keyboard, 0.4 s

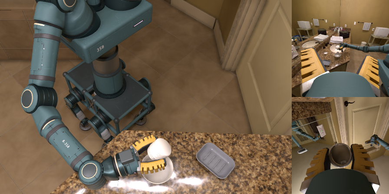R 46 723 305, 94 -13 31, -31 -1 95, 49. L 308 421 738, -55 7 -83, -83 11 55, 87. Camera 890, 1 82 57, 100 -2 0

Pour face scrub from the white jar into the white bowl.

R> r92 w1 x10
